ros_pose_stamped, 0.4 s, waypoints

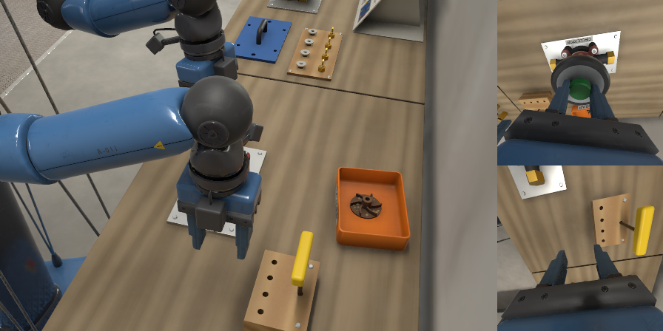R 512 -89 157, -1 0 -100, 99 11 -1, 52. L 407 141 168, 16 -4 -99, 22 98 0, 39. Base. Camera 692 -474 711, -25 67 -70, 93 36 2
right_pose: {position: {x: 0.5125, y: -0.0889, z: 0.1566}, orientation: {x: -0.667, y: -0.745, z: 0.002, w: 0.002}}
right_gripper: {position: 0.0515}
left_pose: {position: {x: 0.4070, y: 0.1414, z: 0.1681}, orientation: {x: 0.108, y: 0.991, z: -0.010, w: 0.082}}
left_gripper: {position: 0.0390}
base: {forward: 0.0000, left: 0.0000, turn_left: 0.000}

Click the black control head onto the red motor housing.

right_pose: {position: {x: 0.5117, y: -0.0892, z: 0.1562}, orientation: {x: -0.667, y: -0.745, z: 0.002, w: 0.002}}
left_pose: {position: {x: 0.4059, y: 0.1412, z: 0.1698}, orientation: {x: 0.109, y: 0.991, z: -0.007, w: 0.078}}
left_gripper: {position: 0.0687}
base: {forward: 0.0000, left: 0.0001, turn_left: 0.000}
